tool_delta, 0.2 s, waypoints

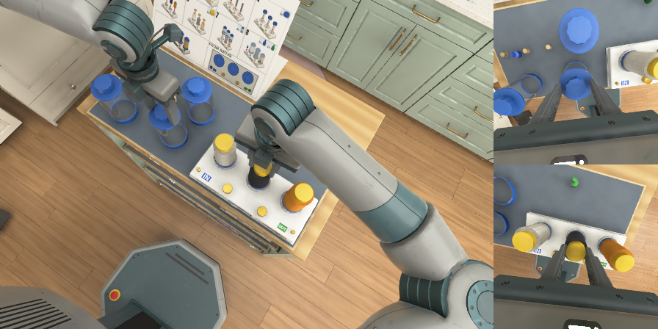R 70 615 193, 0 100 0, 88 0 -48, 41. L -171 623 329, 0 100 0, 83 0 -55, 62. Base. Camera 785, 5 95 30, 100 -5 0

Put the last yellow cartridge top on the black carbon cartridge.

R500500500500500500521 L500500500500500500460 B500500500
